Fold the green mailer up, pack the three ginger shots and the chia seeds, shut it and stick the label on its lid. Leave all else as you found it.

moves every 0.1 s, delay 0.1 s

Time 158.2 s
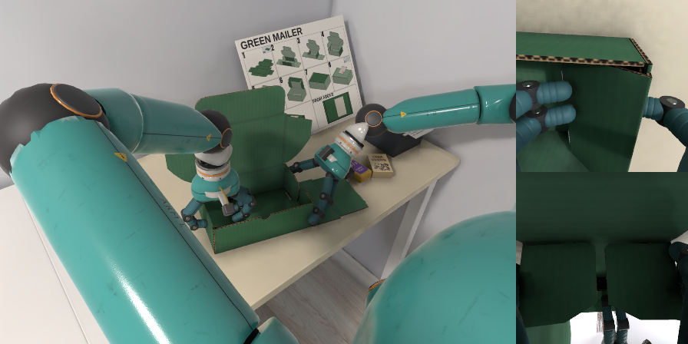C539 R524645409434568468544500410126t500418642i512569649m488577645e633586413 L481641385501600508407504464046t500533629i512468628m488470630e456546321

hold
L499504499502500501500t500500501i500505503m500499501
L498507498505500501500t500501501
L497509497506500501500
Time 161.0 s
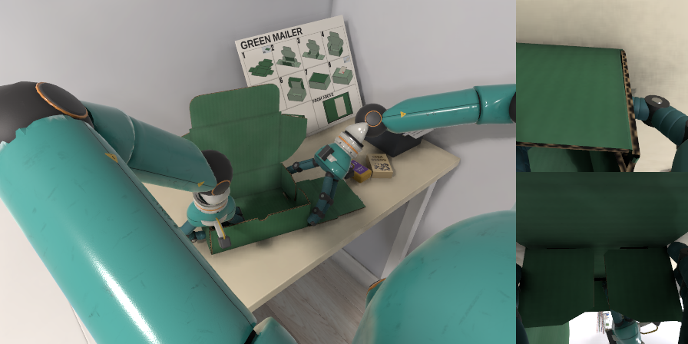C539 R524645409434568468544500410126t500417642i512568648m488576645e633586413 L477648383492595529407504464024t500521628i512479631m488480630e453544318

Rt500504502
Rt500506503 Lt500489496i500511494m500512495
Rt500508504
Rt500503502 Lt500488495i500512493m500512494
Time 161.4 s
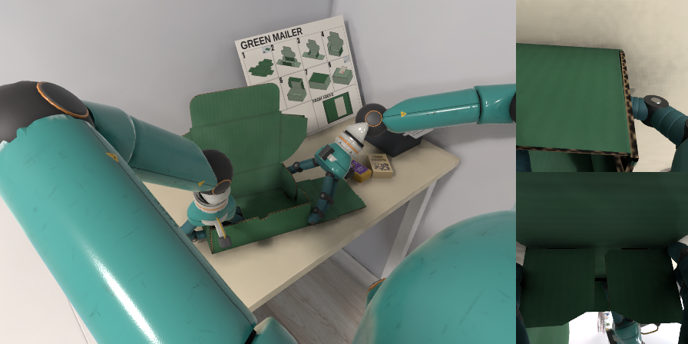C539 R524645409434568468544500410126t500419642i512568648m488577645e633585413 L477648383492595529407503464022t500520628i512480631m488481630e453544318

Rt500498499m500499500 Lt500488494i500510495m500511495
Rt500497498i500502500m500500499 L501500500t500487494
Rt500496497i500503499m500502499 Lt500487494i500510496m500511495
Rt500495497i500504498m500503498 Lt500487494i500511495m500512494
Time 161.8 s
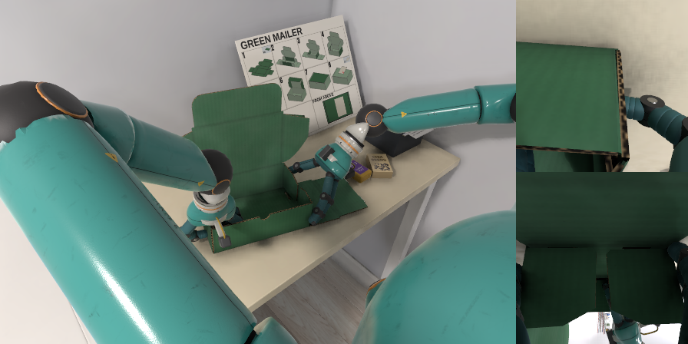C539 R525645409434568468544500410126t500418642i512568648m488578644e633585413 L477648383492595529407504463014t500517627i512485629m488486629e453544317

Rt500495496i500511494m500508495 Lt500487494m500513493
Rt500488490i500520488m500515490 Lt500487494i500512494m500513493
Rt500482483i500526485m500520487 Lt500487494i500513494m500514493
Rt500486488i500522486 Li500514493m500515492
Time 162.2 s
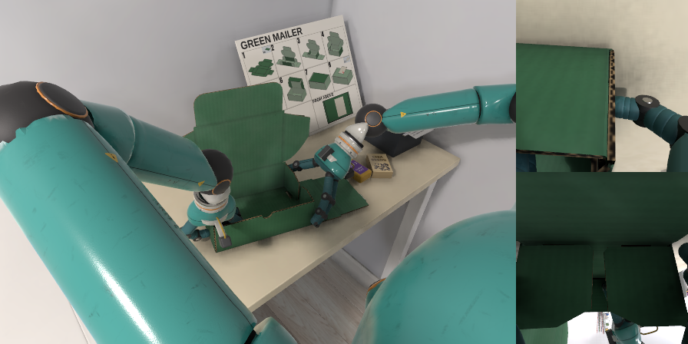C539 R524645408434568467544500410126t500410636i512580643m488586639e633586413 L477648383493595529407504464009t500513627i512487629m488487630e453544318

Rt500493494m500510494 Lt500486493i500514492m500516491
Rt500498498m500504497
Rt500501500i500500499m500499500 Lt500485492i500515491m500517490
R507495502500501498500t500509508i500489506m500489506 L500500500500500501500
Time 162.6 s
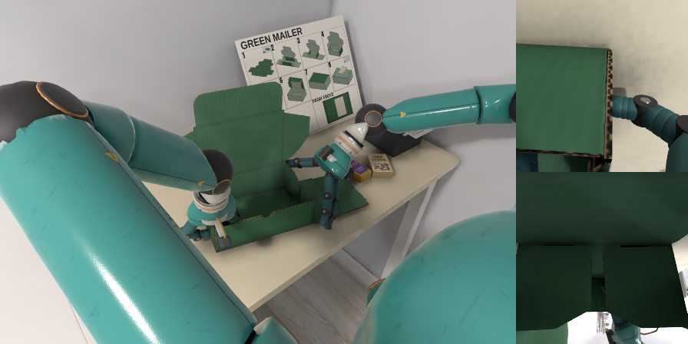C539 R524645409434568467544500410126t500398625i512601630m488602629e633586413 L477648383492595529407504463006t500512627i512488630m488489630e453544318

R518488506501503496500t500512510i500488508m500487508 L500500500500500502500t500485491i500516490m500518488
R525484507503504493500t500511509i500494503m500494503 L499500500499500503500
R527483504505505488500t500505504i500496503m500495503 L499500499499500503500
R526482499506504485500t500501501i500497502 L499500499499500503500
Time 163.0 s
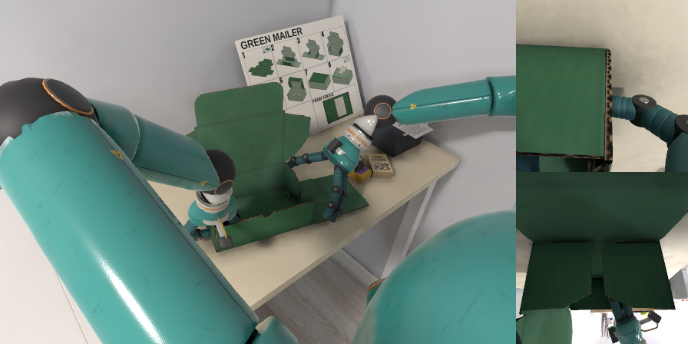C539 R531641411437572471541500409126t500408634i512590636m488591636e638579412 L477648383490595528407501463004t500511627i512489630m488490631e455543319

R525482495506503485500t500507504i500491505m500491505 L499500500499500502500
R522481491505501486500t500503502i500497501m500498501 L499499500499500502500
R517479488504500488500t500511506i500492504m500493504
R509476486503500491500t500497499i500504498m500503499 L500500500
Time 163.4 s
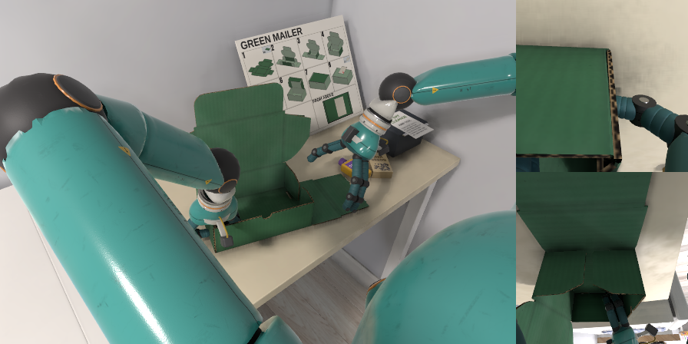C539 R542633409453586482536500407126t500414638i512584640m488585639e642567409 L476648383486595527407497463004t500511627i512489630m488490630e456543320

R500474485
R496481488
hold
hold
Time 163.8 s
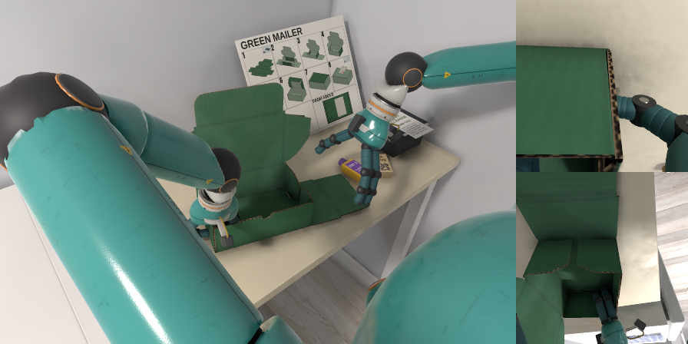C539 R544623404460590485536500407126t500412637i512587638m488587638e641564408 L476648383486595527407496463004t500511627i512489630m488490630e456543320

R500500500
hold
Rt500501501i500499501m500499501
Rt500504503i500496503m500496503
Rt500509506i500491506m500491506 Lt500484491m500518487
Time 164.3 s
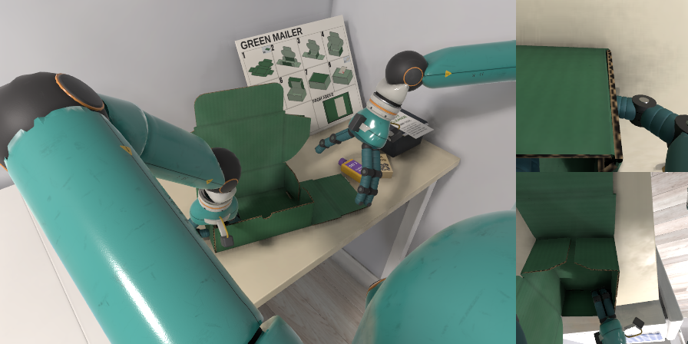C539 R544623403460590484536500407126t500411637i512588638m488588638e641563408 L476648383486595527407497463004t500511627i512489630m488490630e456543320

Rt500512507i500488507m500488507
Rt500510505i500490506m500490506
Rt500506503
hold
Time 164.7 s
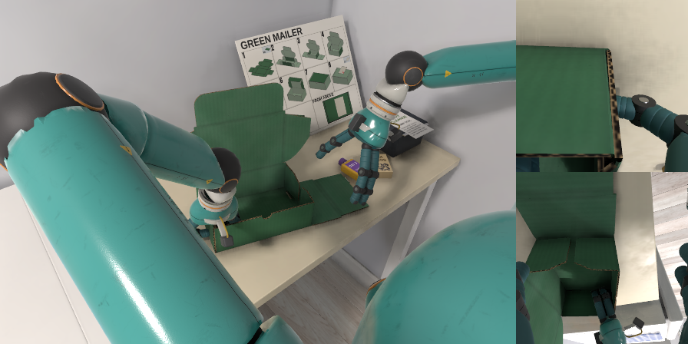C539 R544623403460590484536500407126t500423644i512576645m488576645e641564408 L476648383486595527407496463004t500511628i512489630m488490631e456543320

hold
R499499500t500501500i500498500m500498500
R493498499497502500500t500505500i500494500m500494500 L500500498500499500500
R487497498494505500500 L499500496500498500500e494503496
R484497498493506499500t500505500i500495500m500495500 L498500494500497500500e492505495
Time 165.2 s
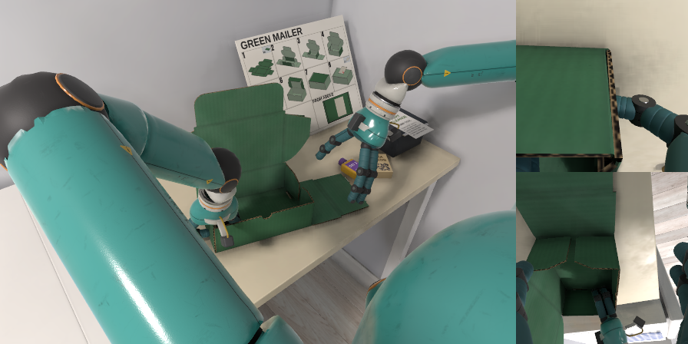C539 R543623403459590483535498406126t500427646i512572647m488572647e640564409 L477648383486595526407497463004t500511628i512489630m488490631e456543320

R484498497494506499500t500504500i500495500m500495500 L500501492500496500500e490507494
R484497497494506499500t500504500i500495500m500495500 L502502492500496500500e478524489
R485497498493506499500t500503500i500495500m500495500 L500501492500496500500e468541484
R485497498493506500500t500503500i500495500m500496500 L498500491500495500500e469548480
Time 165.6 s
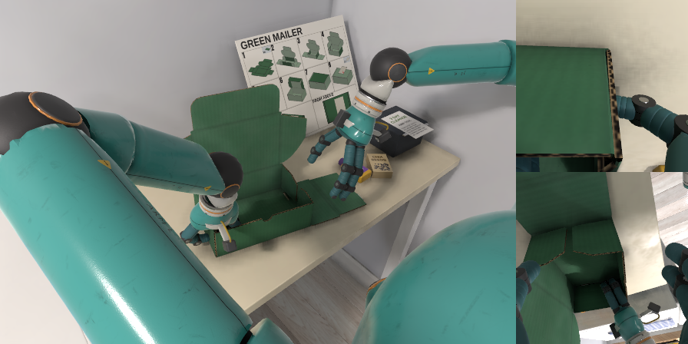C539 R536621402459589478526488404115t500433646i512564647m488564647e634568413 L477648380485595526409497458004t500511628i512489630m488490631e450548316

R484497497494506500500t500503500i500495500m500496500 L497499490500494500500e474552481
R485497497494506499500t500503500i500495500m500496500 L498499491500494500500e481549483
R485499497493506499500t500503500i500495500m500495500 L498502490500494500500e486551484
R484494498494506500500t500504500i500495500m500495500 L498497492501495500500e492543486
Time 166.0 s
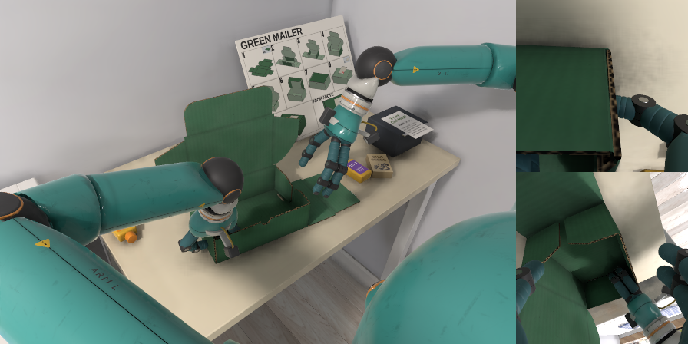C539 R529621400458587473517478404105t500437646i512558647m488560647e628571416 L476649375483596524413497451004t500511628i512489630m488490630e439570308

R485498497493506499500t500504500i500495500m500495500 L498501490500494500500t500485492m500519486e496542488
R485498497493506500500t500504500i500495500m500495500 L499501491500494500500e499538490
R485497498494506500500t500503500i500495500m500495500 L499500492500495500500e501533491
R485497498494506499500t500504500i500495500m500495500 L500501492500496500500e502529493
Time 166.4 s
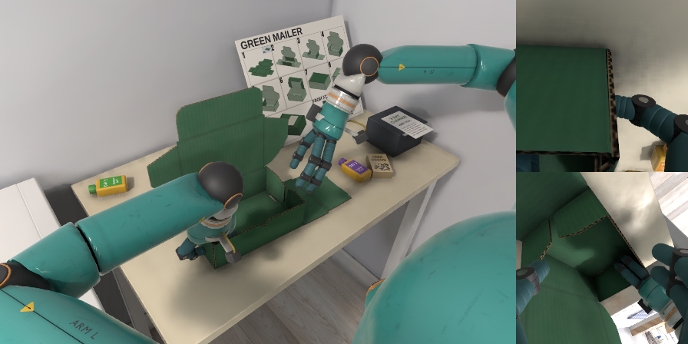C539 R522619399456584468508469405095t500441646i512553647m488554647e622573418 L475648371481595523418497443004t500511628i512489630m488490631e437588302

R484496497494506499500t500504500i500495500m500495500 L499500493501496501500e503525494
R484497497493506500500t500504500i500495500m500495500 L499500495500496501500e503520495
R486497498494506500500t500504500i500495499m500495500 L500500496500497500500e503514497
R492499499t500504500i500495497m500495499 Le502508498
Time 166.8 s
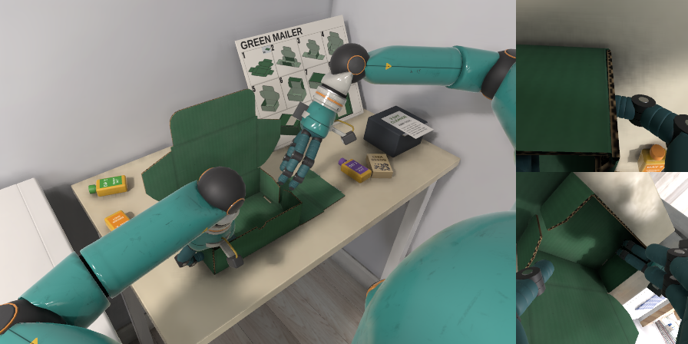C539 R515617397454581464499459409084t500446646i512547646m488548647e616575419 L474648368479595522421497439004t500511628i512489630m488490631e438599300

R497500499499501500500t500505500i500494494m500495497 L500500499
Rt500505500i500495494m500494494
Rt500505499i500496493m500495493
Rt500504499i500496493m500496493
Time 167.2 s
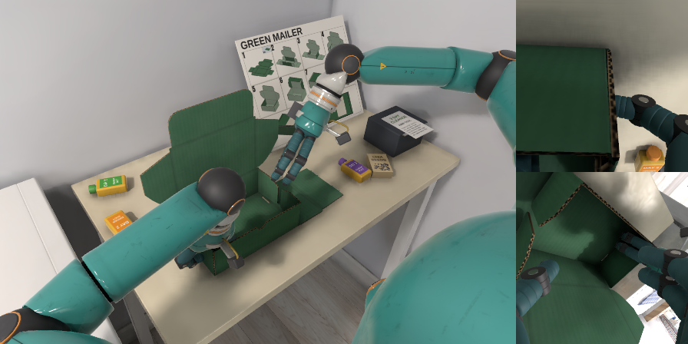C539 R513617397453580463496457410072t500451646i512539641m488541644e615575419 L474648367479595522422497438004t500511628i512489630m488490631e439601299

Rt500504497i500496493m500496493
Rt500506494i500495494m500496494
Rt500505494i500495496m500496494
Rt500505493i500495498m500496496
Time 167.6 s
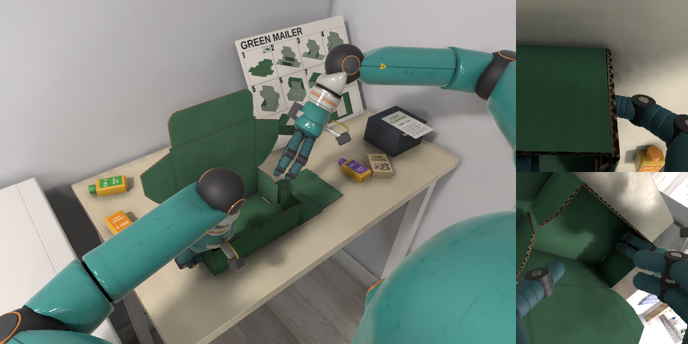C539 R513617397453580463496457410061t500456644i512534634m488535636e615575419 L474648368479595522422497438004t500511628i512489630m488490631e439601299

Rt500505493m500496498
Rt500504493i500495500m500496499 Lm500519485
Rt500504494i500495500m500495500
Rt500503496i500495500m500495500
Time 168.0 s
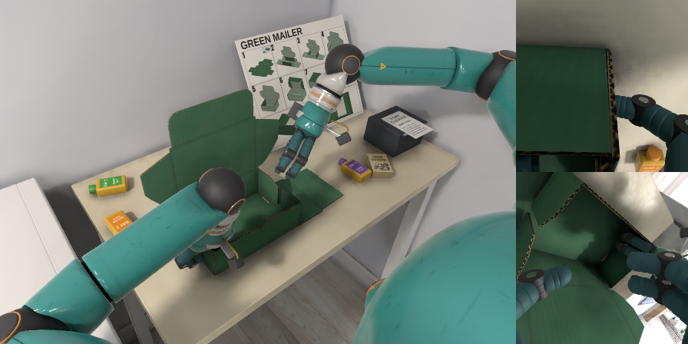C539 R513617397453580463496457410046t500465632i512527631m488529631e615575419 L474648368479595522422497438004t500511628i512489630m488490631e439601299

Rt500504498i500495500m500495500
Rt500504500i500495500m500495500
Rt500503500i500495500m500495500
Rt500506500i500495500m500495500
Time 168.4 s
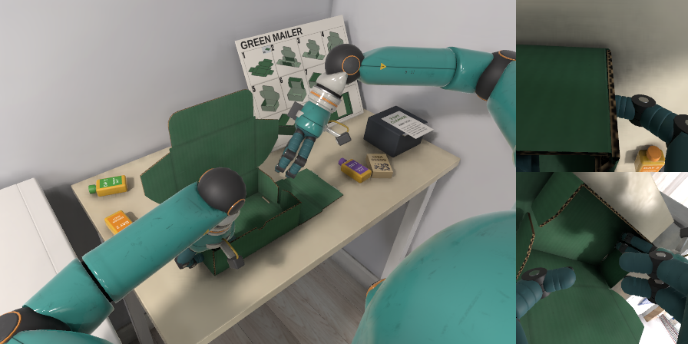C539 R513617397453580463496457410035t500470630i512521631m488523631e615575419 L474648368479595522422497438004t500511628i512489630m488490631e439601299

Rt500506500i500495500m500495500
Rt500506500i500495500m500495500
Rt500505500i500495500m500495500
Rt500505500i500495500m500495500
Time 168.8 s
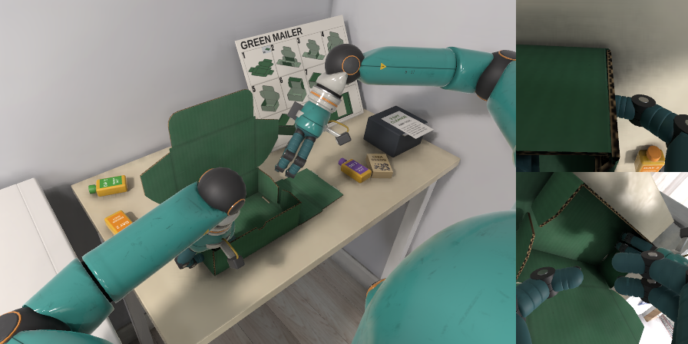C539 R513617397453580463496457410023t500476630i512515631m488517631e615575419 L474648368479595522422497438004t500511628i512489630m488490631e439601299

Rt500505500i500495500m500495500
Rt500505500i500495500m500495500
Rt500505500i500495500m500495500
Rt500505500i500495500m500495500
